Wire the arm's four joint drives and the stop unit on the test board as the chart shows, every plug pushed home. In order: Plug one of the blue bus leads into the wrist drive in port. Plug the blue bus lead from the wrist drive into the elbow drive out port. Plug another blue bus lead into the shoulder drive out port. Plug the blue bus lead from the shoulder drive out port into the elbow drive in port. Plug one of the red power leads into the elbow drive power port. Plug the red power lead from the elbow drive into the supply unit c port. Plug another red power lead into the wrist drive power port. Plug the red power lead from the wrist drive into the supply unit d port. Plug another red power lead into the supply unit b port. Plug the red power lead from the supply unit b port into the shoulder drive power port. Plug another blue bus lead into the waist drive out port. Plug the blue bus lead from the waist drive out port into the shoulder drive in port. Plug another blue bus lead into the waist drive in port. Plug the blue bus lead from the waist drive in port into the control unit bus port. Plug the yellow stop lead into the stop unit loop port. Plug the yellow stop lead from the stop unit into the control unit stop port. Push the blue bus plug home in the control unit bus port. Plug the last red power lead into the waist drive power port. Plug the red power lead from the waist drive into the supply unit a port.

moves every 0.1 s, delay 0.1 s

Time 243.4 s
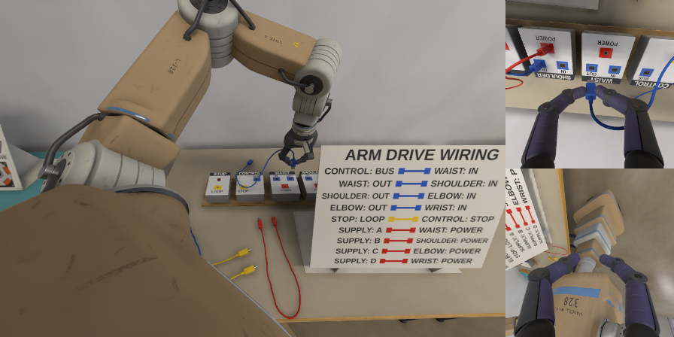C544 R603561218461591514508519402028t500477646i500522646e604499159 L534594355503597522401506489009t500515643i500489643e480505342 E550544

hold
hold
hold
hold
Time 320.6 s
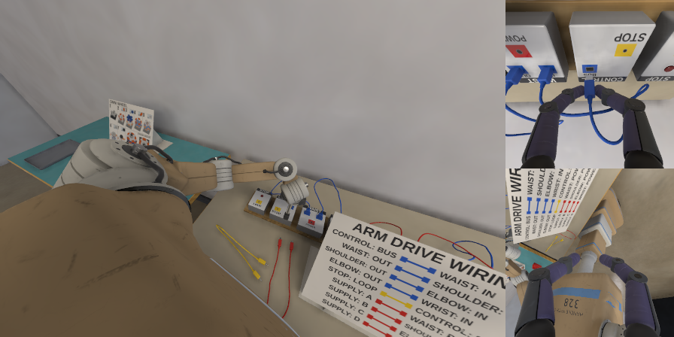C544 R605561219461591514508519402028t500477646i500522646e605498161 L542650357519588544408500540010t500513645i500487646e472588334 E550544

L498504499i500525487
L498503500t500485493i500524488
L498503500
L499504500499500500500
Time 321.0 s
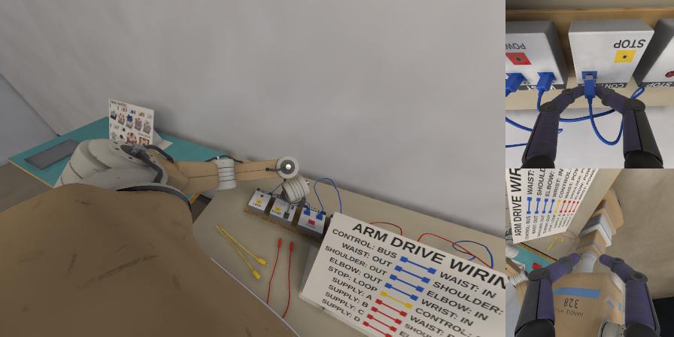C544 R605561219461591514508519402028t500477646i500522646e604498161 L542653356517590540408499540010t500514645i500487646e474587334 E550544

L499504500
L498502499500500500500t500483492i500526486
L498501499t500480490i500531482
Lt500477488i500535479
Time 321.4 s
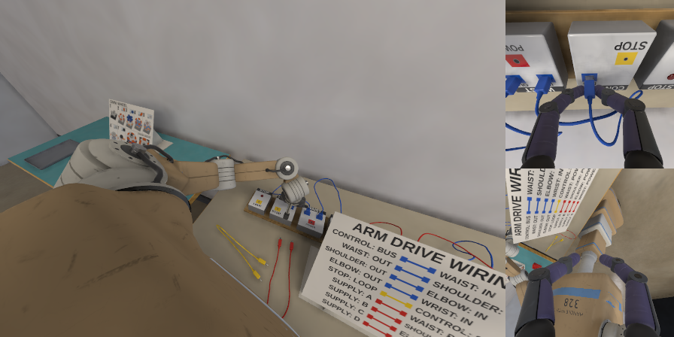C544 R605561219461591515508519402028t500477646i500522646e605498161 L542654356517590540408500540010t500513645i500487646e474587335 E550544

Lt500474486i500539475
Lt500471483i500542470
L499501499t500469480i500545466
L499506500
L499512501t500469481
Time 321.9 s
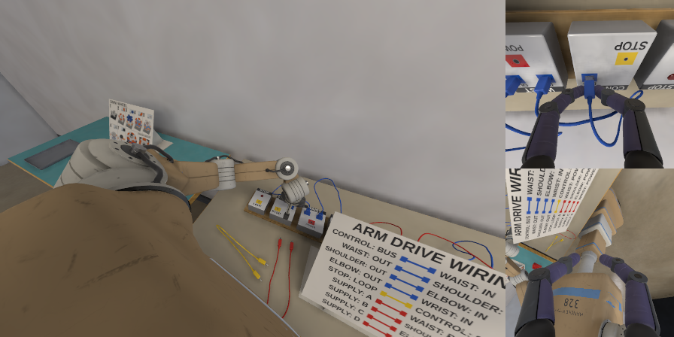C544 R605561219461591514508519402028t500477646i500522646e605498161 L542654356517590540408500540009t500513645i500487646e474587335 E550544

L499513501i500546466
L499515501
L498515500
L496514500
